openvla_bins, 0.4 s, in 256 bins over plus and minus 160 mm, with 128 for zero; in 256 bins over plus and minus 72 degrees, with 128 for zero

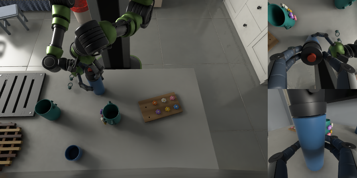R -187 -31 752, 76 63 -12, -63 69 -35, 54, tips 0 -36 145, 12 35 146, -12 36 146. L -186 -77 654, -1 45 89, -89 -41 19, 50, tips 0 33 145, 12 -34 146, -12 -35 147. Base. Camera 1501, 2 -45 -89

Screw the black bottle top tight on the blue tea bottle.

128 128 128 128 128 128 79 128 128 128 128 128 128 128 128 128 128 129 128 129 97 66 112 128 130 128 128 127 128 128 127 128 128 128 128
